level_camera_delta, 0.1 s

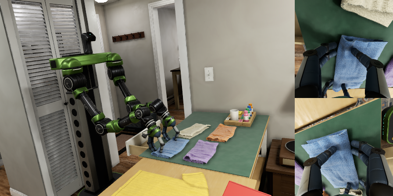R -13 597 1248, 6 100 -6, -69 8 72, 36, tips 0 -27 145, 12 26 146, -12 26 147. L 86 595 1387, 6 100 -4, 85 -7 -52, 35, tips 0 27 145, 12 -26 147, -12 -26 147. Base. Camera 1437, -3 22 98, 99 12 0

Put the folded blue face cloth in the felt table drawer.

R500502500500500500501t500500500i500500500m500501500 L499503499t500500500i500500500m500501500
